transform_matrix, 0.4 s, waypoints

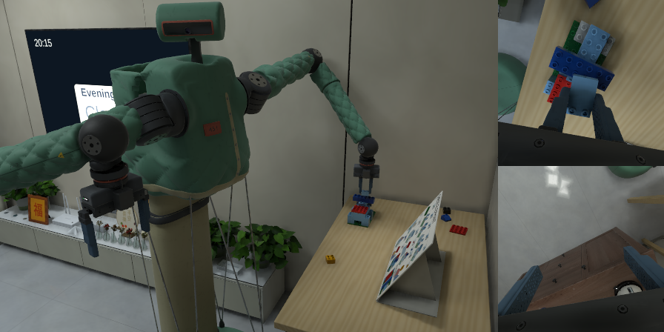R 440 -594 538, 0 0 -100, 0 100 0, 110. L 348 700 148, 0 0 -100, 90 44 0, 30. Base. Camera 1146 -990 970, -62 70 -35, 76 65 -4
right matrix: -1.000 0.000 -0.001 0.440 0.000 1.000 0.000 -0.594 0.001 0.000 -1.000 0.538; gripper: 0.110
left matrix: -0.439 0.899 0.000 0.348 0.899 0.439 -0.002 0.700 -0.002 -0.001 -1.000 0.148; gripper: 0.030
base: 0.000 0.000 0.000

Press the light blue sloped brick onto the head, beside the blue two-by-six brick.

right matrix: -1.000 0.000 -0.002 0.440 0.000 1.000 0.001 -0.594 0.002 0.001 -1.000 0.538
left matrix: -0.238 0.971 -0.001 0.324 0.971 0.238 0.001 0.760 0.001 -0.001 -1.000 0.126; gripper: 0.020
